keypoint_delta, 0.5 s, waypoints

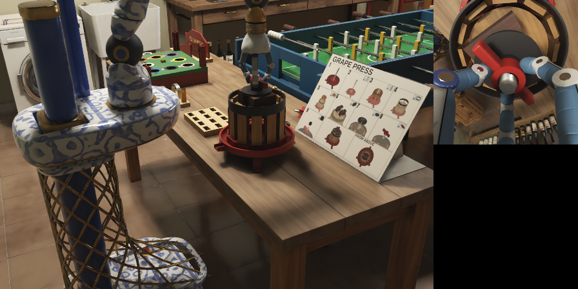R 102 456 1353, -1 100 0, 79 1 -61, 33, tips 0 -23 147, 25 13 149, -19 13 148. Base. Camera 707, -2 45 89, 100 4 0

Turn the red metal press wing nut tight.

R506500501524500504472500499t500508499i488494496m501487496 B500500500
